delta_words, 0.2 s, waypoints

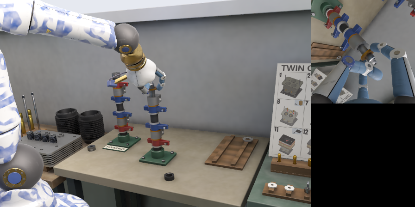R -38 244 978, 18 72 68, 19 -70 69, 38, tips 0 28 102, 22 12 147, -24 13 148. Base. Camera 1268, -2 28 96, 100 9 0

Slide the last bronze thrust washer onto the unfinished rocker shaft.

R down 13 tipaway 0 close 15t500501501i491500497m509499497 B500500500
